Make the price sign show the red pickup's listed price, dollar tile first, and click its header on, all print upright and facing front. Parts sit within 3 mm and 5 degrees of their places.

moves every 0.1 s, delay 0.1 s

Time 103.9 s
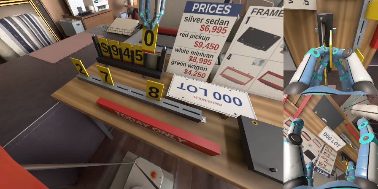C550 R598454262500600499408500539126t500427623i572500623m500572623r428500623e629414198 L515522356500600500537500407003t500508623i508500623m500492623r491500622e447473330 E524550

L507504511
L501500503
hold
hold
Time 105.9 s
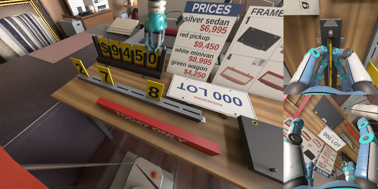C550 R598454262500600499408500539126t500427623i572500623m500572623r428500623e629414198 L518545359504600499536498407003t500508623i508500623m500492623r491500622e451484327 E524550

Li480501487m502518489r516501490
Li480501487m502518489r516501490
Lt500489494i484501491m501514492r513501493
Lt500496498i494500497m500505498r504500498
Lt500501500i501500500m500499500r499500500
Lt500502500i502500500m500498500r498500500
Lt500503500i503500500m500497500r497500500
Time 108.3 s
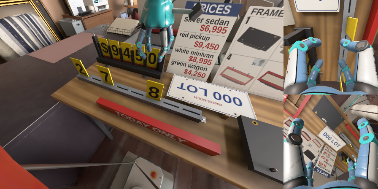C550 R598454262500600499408500539126t500427623i572500623m500572623r428500623e629414198 L514535322502600500536499407055t500535623i534500623m500466623r466500623e441484329 E524550

L495500446
L495501447499500501500
L495504449
L495514453500500501500
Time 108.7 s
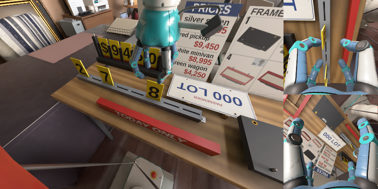C550 R598454262500600499408500539126t500427623i572500623m500572623r428500623e629414198 L512536299501600500537499407055t500535623i534500623m500466623r466500623e445489327 E524550

L495527460
L497539476500500501500
L499546489
L499541497e494523489
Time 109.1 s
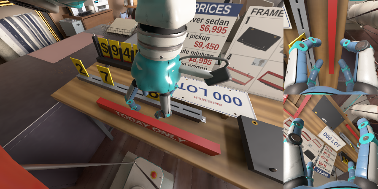C550 R598454262500600499408500539126t500427623i572500623m500572623r428500623e629414198 L510549285500600500537500407055t500535623i534500623m500466623r465500623e448499322 E524550

L499531499
L499517500
hold
hold
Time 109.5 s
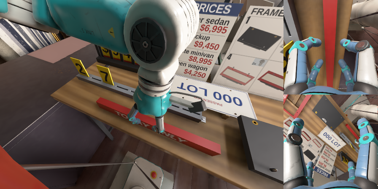C550 R598454262500600499408500539126t500427623i572500623m500572623r428500623e629414198 L510561285500600500537500407055t500535623i534500623m500466623r465500623e446503319 E524550

hold
L500507501
L499515501t500499500i499500500m500501500r501500500
L499517500t500495499i493500499m500507499r507500499
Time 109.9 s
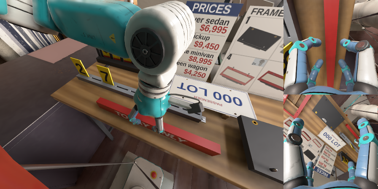C550 R598454262500600499408500539126t500427623i572500623m500572623r428500623e629414198 L510564285500600500537500407055t500535623i534500623m500466623r466500623e446505319 E524550

L500514500t500496500i496500500m500504500r504500500
L500509499t500495500i495500500m500505500r505500500
Lt500496500i495500500m500504500r504500500
L499500499t500495500i495500500m500505500r505500500
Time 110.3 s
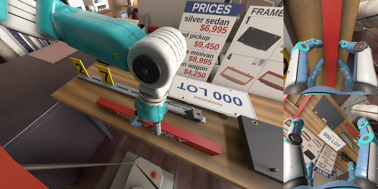C550 R598454262500600499408500539126t500427623i572500623m500572623r428500623e629414198 L510569285500600500537500407044t500529623i529500623m500471623r471500623e446506318 E524550

Lt500495500i495500500m500505500r505500500
L500499500t500495500i495500500m500505500r505500500
Lt500495500i495500500m500505500r505500500
Lt500499500i499500500m500501500r501500500
Lt500490496i486500494m500514494r514500494
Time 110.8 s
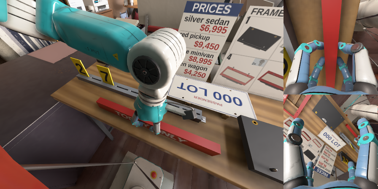C550 R598454262500600499408500539126t500427623i572500623m500572623r428500623e629414198 L510569285500600500537500407035t500524624i524500623m500476623r476500623e446506318 E524550

Lt500481491i474500486m500527486r526500486
Lt500475485i466500478m500534478r534500478
L499496499t500480489i472500484m500528484r528500484
L499485499t500484492i477500488m500523488r522500489
L500471500t500485493
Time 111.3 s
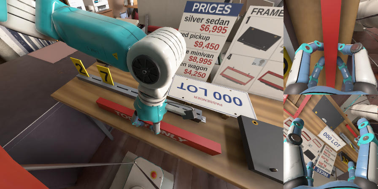C550 R598454262500600499408500539126t500427623i572500623m500572623r428500623e629414198 L510567285500600500537500407031t500522622i522500622m500478622r478500622e446505318 E524550

L501461500
L500457500t500482491i474500485m500526485r525500486
L500454500t500480489i471500483m500529483r528500484
L499454502t500478487i469500480m500532480r531500481
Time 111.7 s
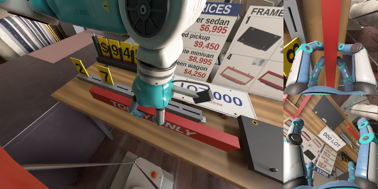C550 R598454262500600499408500539126t500427623i572500623m500572623r428500623e629414198 L510549286500600500537500407031t500522622i522500622m500478622r478500622e448497323 E524550

L495457512e495480510
L491462524t500478488
L486475536
L484485545
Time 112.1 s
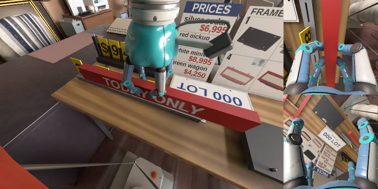C550 R598454262500600499408500539126t500427623i572500623m500572623r428500623e629414198 L506534296500600500537500407031t500522622i522500622m500478622r478500622e441488327 E524550

L482491548
L482493548
L482494548
L482494548
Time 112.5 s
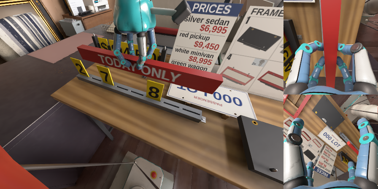C550 R598454262500600499408500539126t500427623i572500623m500572623r428500623e629414198 L499531317500600500537500407031t500522622i522500622m500478622r478500622e427482329 E524550

L482494548
L482493548
L482493548
L482493548
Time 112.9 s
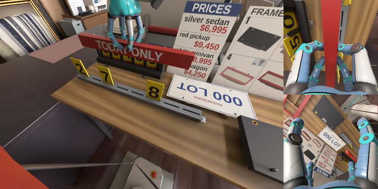C550 R598454262500600499408500539126t500427623i572500623m500572623r428500623e629414198 L491529338500600500537500407031t500522622i522500622m500478622r478500622e419477328 E524550

L482493548
L483494548
L488497548
L494499547
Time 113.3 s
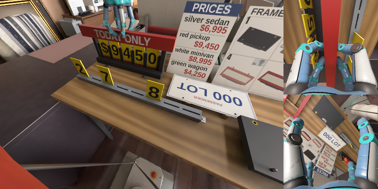C550 R598454262500600499408500539126t500427623i572500623m500572623r428500623e629414198 L484528360500600500537500407031t500522622i522500622m500478622r478500622e418474329 E524550

L502502539
L507504528
L505503514
hold
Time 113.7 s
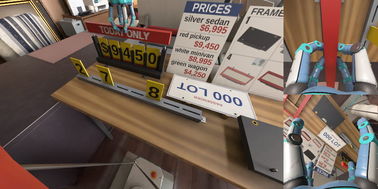C550 R598454262500600499408500539126t500427623i572500623m500572623r428500623e629414197 L485529373500600500537500407031t500522622i522500622m500478622r478500622e426474330 E524550

L500498499
hold
hold
L500501499
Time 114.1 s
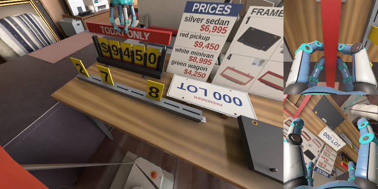C550 R598454262500600499408500539126t500427623i572500623m500572623r428500623e629414198 L485530373500600500537500407031t500522622i522500622m500478622r478500622e427474330 E524550

L499504499501500500500
L499505499
L499504499
L499504499
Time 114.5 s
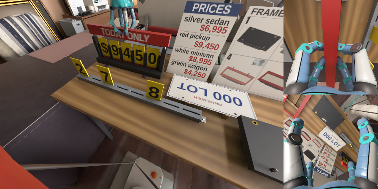C550 R598454262500600499408500539126t500427623i572500623m500572623r428500623e629414198 L485532373500600501537501407031t500522622i522500622m500478622r478500622e426475330 E524550

L499504499
L500504499
L500503499
L500501499
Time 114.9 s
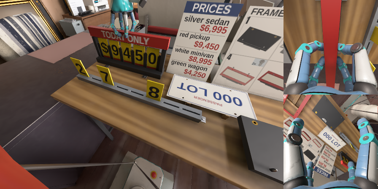C550 R598454262500600499408500539126t500427623i572500623m500572623r428500623e629414198 L485534373500600501537501407031t500522622i522500622m500478622r478500622e427476330 E524550

hold
hold
L500502499
L500505499
L500508499
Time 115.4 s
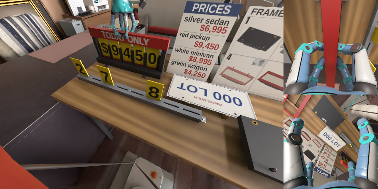C550 R598454262500600499408500539126t500427623i572500623m500572623r428500623e629414198 L485535373500600501537501407031t500522622i522500622m500478622r478500622e427476330 E524550

L500510499
L500511499
L500512499
hold
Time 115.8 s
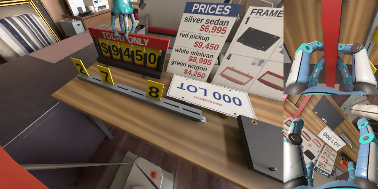C550 R598454262500600499408500539126t500427623i572500623m500572623r428500623e629414198 L485535373500600502537502407031t500522622i522500622m500478622r478500622e427477330 E524550

hold
L500507499
L500503499
L500498499
L500494499
L500493499
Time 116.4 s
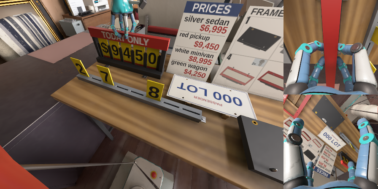C550 R598454262500600499408500539126t500427623i572500623m500572623r428500623e629414198 L485535373500600501537501407031t500522622i522500622m500478622r478500622e426476330 E524550

hold
hold
L500495499
L500498499t500483491i475500486m500525486r525500486
Lt500494498i491500497m500509497r509500497
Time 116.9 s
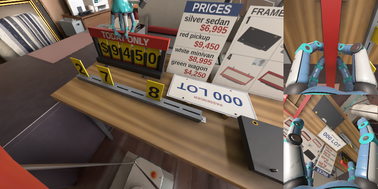C550 R598454262500600499408500539126t500427623i572500623m500572623r428500623e629414198 L485535373500600501537501407031t500522622i522500622m500478622r478500622e426476330 E524550

Lt500501500i501500500m500499500r499500500
Lt500502500i502500500m500498500r498500500
Lt500503500i503500500m500497500r497500500
Lt500503500i504500500m500496500r496500500
Lt500506500i507500500m500493500r494500500
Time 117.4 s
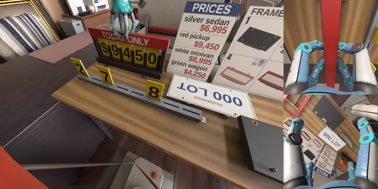C550 R598454262500600499408500539126t500427623i572500623m500572623r428500623e629414198 L485535373500600501537501407038t500526623i525500623m500475623r475500623e427476330 E524550

Lt500507500r494500500
Lt500504500m500496500
hold
L500497499t500504500i505500500m500495500r495500500
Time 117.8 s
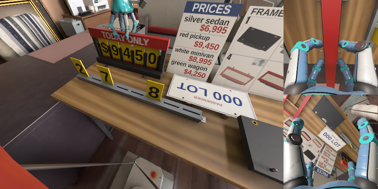C550 R598454262500600499408500539126t500427623i572500623m500572623r428500623e629414198 L485535373500600501537501407050t500532623i531500623m500469623r469500623e427476330 E524550

L500487499t500508500i508500500m500492500r492500500
L499474498
L497463494
L495459488
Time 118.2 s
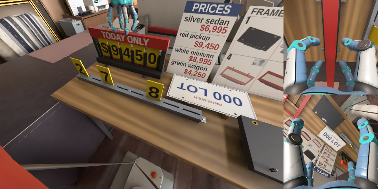C550 R598454262500600499408500539126t500427623i572500623m500572623r428500623e629414198 L485525372500600501537501407064t500539623i538500623m500462623r462500623e425471330 E524550

L490464477
L485474466
L482481460e469496492
L481484457
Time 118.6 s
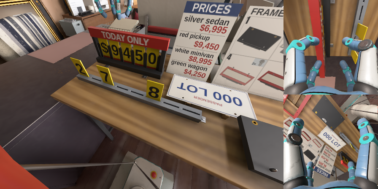C550 R598454262500600499408500539126t500427623i572500623m500572623r428500623e629414198 L479513359500600502537502407065t500539623i539500623m500461623r461500623e414467328 E524550

L481487457
L482488459
L485489466
L489491474
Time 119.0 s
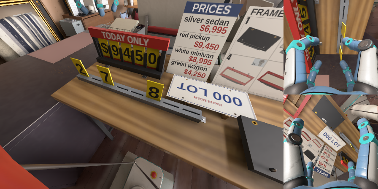C550 R598454262500600499408500539126t500427623i572500623m500572623r428500623e629414198 L472508342500600502537502407065t500539623i539500623m500461623r461500623e402464324 E524550

L494495486
L498498495
hold
hold
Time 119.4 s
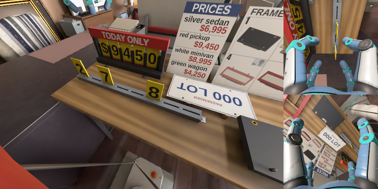C550 R598454262500600499408500539126t500427623i572500623m500572623r428500623e629414198 L470507338500600501537501407065t500539623i539500623m500461623r461500623e400463322 E524550

hold
hold
hold
hold
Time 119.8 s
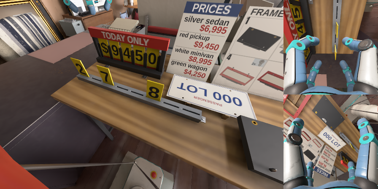C550 R598454262500600499408500539126t500427623i572500623m500572623r428500623e629414198 L470507338500600501537501407065t500539623i539500623m500461623r461500623e400463323 E524550

hold
hold
hold
hold
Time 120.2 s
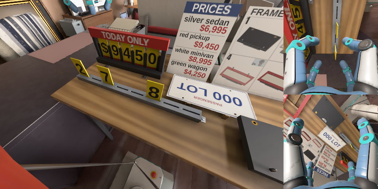C550 R598454262500600499408500539126t500427623i572500623m500572623r428500623e629414198 L470507338500600501537501407065t500539623i539500623m500461623r461500623e400463323 E524550

done
